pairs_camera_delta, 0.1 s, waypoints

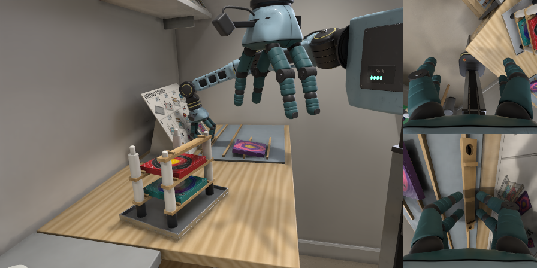R 21 18 1174, 34 93 17, -90 26 35, 23, tips 18 -20 131, 19 20 131, -19 20 131, -19 -20 131. L 107 -50 424, 6 96 26, -40 -21 89, 112, tips 19 66 131, 19 -66 131, -19 -66 131, -19 66 131. Base. Camera 372, -6 -96 -26

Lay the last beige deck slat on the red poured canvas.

R: position x=+0 y=+8 z=+2 rotation rx=+0.0 ry=+0.0 rz=+0.1 index index_x=+0 index_y=+0 index_z=+0 middle middle_x=+0 middle_y=+0 middle_z=+0 ring ring_x=+0 ring_y=+0 ring_z=+0 | L: position x=+0 y=+0 z=-1 rotation rx=+0.0 ry=+0.0 rz=+0.1 | base forward=+0 left=-1 turn_left=+0.0
